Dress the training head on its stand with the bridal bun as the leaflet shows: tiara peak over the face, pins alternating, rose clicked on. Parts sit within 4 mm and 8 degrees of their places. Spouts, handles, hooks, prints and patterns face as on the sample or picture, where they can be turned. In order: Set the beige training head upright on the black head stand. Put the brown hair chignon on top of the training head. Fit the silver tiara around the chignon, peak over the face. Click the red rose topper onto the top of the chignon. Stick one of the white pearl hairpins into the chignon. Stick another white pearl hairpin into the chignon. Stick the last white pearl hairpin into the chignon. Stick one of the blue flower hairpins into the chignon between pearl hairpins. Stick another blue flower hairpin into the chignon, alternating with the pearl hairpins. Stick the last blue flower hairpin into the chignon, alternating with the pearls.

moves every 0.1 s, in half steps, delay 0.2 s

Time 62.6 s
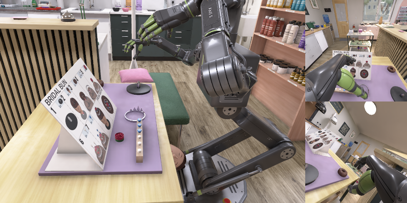C528 R467593582456575450444434451060t515509624i524584625m506585626r490540566l479539560e566605615 L502536447467580550590511543096t515512623i521394624m504394625r487393622l472396602e543545371

R537538529505500475500
R537538526505500475500
R538538521507502474500
R538538518507502474500
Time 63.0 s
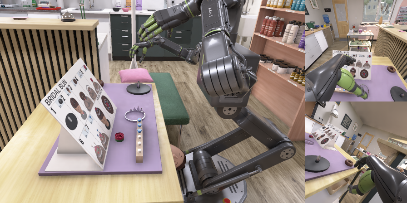C528 R475602589470583453433447449060t515509624i524584625m506585626r490540566l479539560e571604617 L502536447467580550590511543096t515512623i521394624m504394625r487393622l472396602e543544371

R538536515508502475500
R537536514508502475500
R536538509508504475500
R536536507508504475500
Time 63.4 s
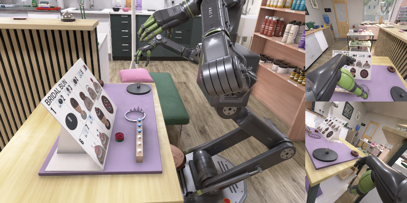C528 R484611594486589458423463448060t515509624i524584625m506585626r490540566l479539560e576603617 L502536447467580550590511543096t515512623i521394624m504394625r487393622l472396602e543544371

R536536507509504477500
R537536504509506477500
R535534502511506478500
R533532499509506480500e520492502
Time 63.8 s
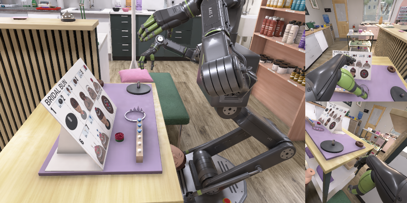C528 R493620596501593464416481449060t515509624i524584625m506585626r490540566l479539560e580603617 L502536447467580550590511543096t515512623i521394624m504394625r487393622l472396602e543544371

R527526498509504482500
R519516498507502489500
R509508498503502495500
hold
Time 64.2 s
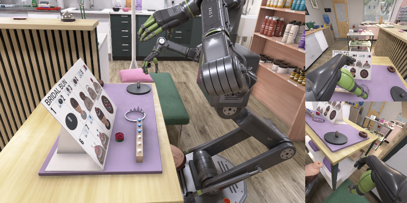C528 R500627597512594470413496451060t515509624i524584625m506585626r490540566l479539560e585602617 L502536447467580550590511543096t515512623i521394624m504394625r487393622l472396602e543545371

hold
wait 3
R497498497
hold
hold
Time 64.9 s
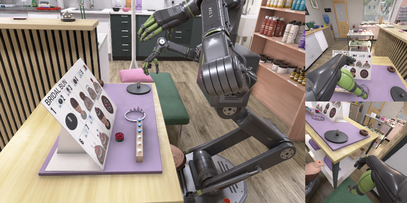C528 R501628597514594470412497452060t515509624i524584625m506585626r490540566l479539560e585603617 L502536447467580550590511543096t515512623i521394624m504394625r487393622l472396602e543544371

hold
R503500497500500497500t500489500i500512500m500511500
R506502498503500495500t500482500i500519500m500518500
R510506497506502492500
R515508496507504489500
